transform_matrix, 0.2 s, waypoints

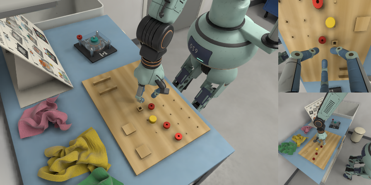R 454 129 56, 0 -1 -100, 83 -56 1, 36, tips 0 -26 147, 23 13 146, -22 13 147. Base. Camera 740 479 606, -38 -52 -77, -85 53 6
matrix: 0.564 0.826 0.003 0.454 0.826 -0.564 -0.009 0.129 -0.005 0.008 -1.000 0.056; gripper: 0.036; thumb: 0.000 -0.026 0.147; index: 0.023 0.013 0.146; middle: -0.022 0.013 0.147
base: 0.000 0.000 0.000

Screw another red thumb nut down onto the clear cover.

matrix: 0.451 0.893 -0.001 0.448 0.893 -0.451 -0.001 0.158 -0.002 0.000 -1.000 0.049; index: 0.022 0.012 0.146
